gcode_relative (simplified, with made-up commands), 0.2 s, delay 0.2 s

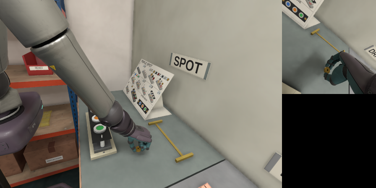R 498 -129 39, 0 0 -100, 100 4 0, 17, tips 15 30 124, 23 63 125, 6 62 125, -9 40 63, -21 39 57. Base. Camera 320 -479 472, 40 81 -43, 91 -40 7

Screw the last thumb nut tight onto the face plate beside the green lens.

G91 G1 X-35.0 Y18.0 Z19.7 A-0.1 B0.0 C6.0 S1.5
M100 (thumb) 0.1 2.9 -0.9
M100 (index) -0.3 -1.4 -1.2
M100 (middle) -0.8 -1.3 -0.2
M100 (ring) -1.0 0.1 -1.0
M100 (little) 0.0 0.1 -1.3
